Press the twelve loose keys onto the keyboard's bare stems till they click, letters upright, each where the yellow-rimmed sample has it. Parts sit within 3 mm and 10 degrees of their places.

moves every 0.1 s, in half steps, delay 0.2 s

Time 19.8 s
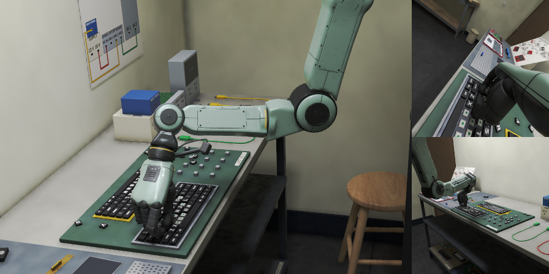C523 R462692564500600500462500408003t522539629i524569630m508554575r486551567e554634600

R500492500r500499500
R502488504t500498500i500502500
R503492516i499504500m500499504r500499504
R502498530t500499500m500499507r500499506
R501504523t500501500m500501508r500497508
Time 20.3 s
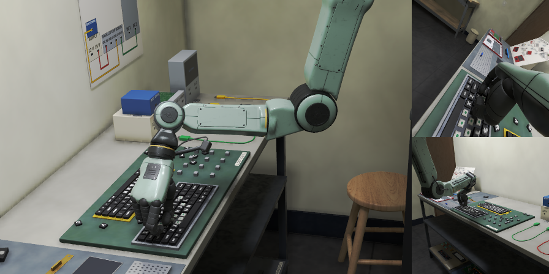C523 R462690564499600500462500408005t522538629i524571630m508554575r486551567e555634600

R501510508i500501500m500500507r500499507
R500520500m500500507r500499506
R500524500m500498505
R503520501m500499504r500500502
R503518501
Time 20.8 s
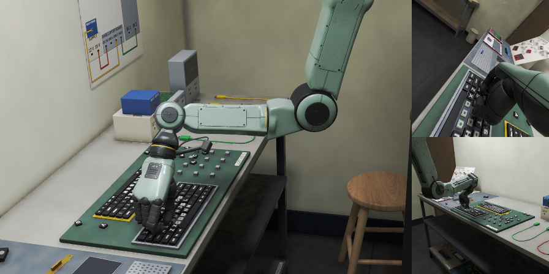C523 R462692568499600500462500408005t522539628i524573629m508553587r486548578e555634601

Ri499501503
Rt500499502
R503514501
R503498501
R502482506t500496502i499505503
